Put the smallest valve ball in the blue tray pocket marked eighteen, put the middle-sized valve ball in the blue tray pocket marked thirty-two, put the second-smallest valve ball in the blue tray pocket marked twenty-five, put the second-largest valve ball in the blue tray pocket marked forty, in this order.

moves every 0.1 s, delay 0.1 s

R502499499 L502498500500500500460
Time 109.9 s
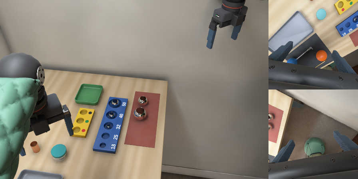C543 R579621443500600500586500551110e702585420 L446632342500600500586500551110e459596216

L505500506500500500460
L511502516500500500460
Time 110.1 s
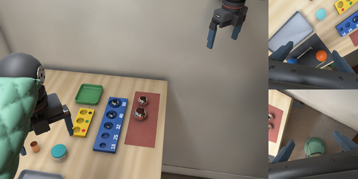C543 R579621443500600500586500551110e703585420 L446632343500600500586500551087e459595218

L518507528500500500460
L523512537500499500465
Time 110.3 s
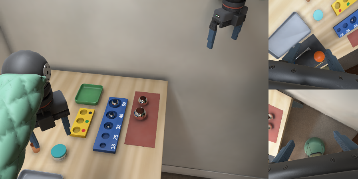C543 R579621443500600500586500551110e702585420 L450634349500600500586500551049e459594223

R502499500 L525517541e502492545
R502498500 L525520540
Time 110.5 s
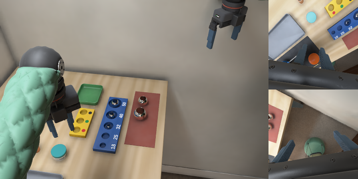C543 R579622444500600500586500551110e702585420 L455638358500600500586500551035e459593232

L524523537
L523527536
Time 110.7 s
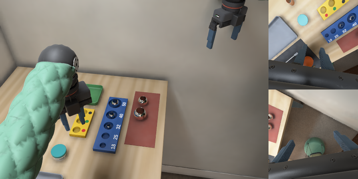C543 R579621444500600500586500551110e702585420 L460644367500600499586500552035e460593239

L522529535
R501499499 L521531534501499501500e505506544
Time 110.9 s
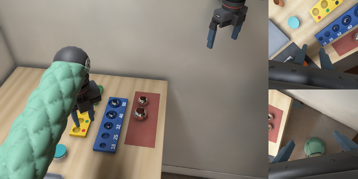C543 R579621444500600500586500551110e702584420 L464650375500600499586500552035e460594247

L520534534e506507544
L520534532e506512543
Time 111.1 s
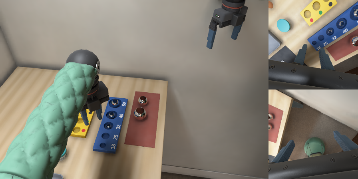C543 R579621444500600500586500551110e702584420 L468658382500600500585500552035e461595255

L519534529e507513542
L516533526
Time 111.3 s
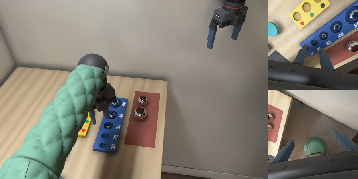C543 R579622444500600500586500551110e702584420 L472666389500600500585500552035e462597263

L514528521500499500500
L511520515
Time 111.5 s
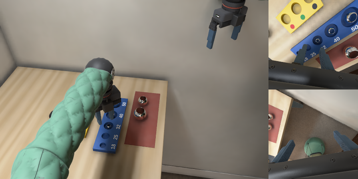C543 R578622444500600500586500551110e702584420 L475673394500600499585500553035e464599269

L507512509
L504504503
